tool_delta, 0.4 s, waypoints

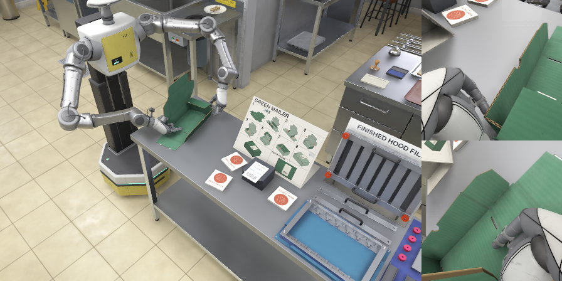R -206 1199 1449, 60 21 77, 51 64 -57, 59, tips 10 -1 134, 16 100 137, 7 47 80, -10 44 71. L -1 1200 1554, -49 87 11, -30 -28 91, 24, tips 15 -22 122, 17 -79 123, 7 -47 80, -11 -44 71. Base. Camera 1245, 0 68 73, 100 1 0

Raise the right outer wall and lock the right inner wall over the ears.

R484511503501500506507t500502500i489516489m500500500r500502503 L512509506504501527499t500499500i500500500m500500500r500500500 B500500500
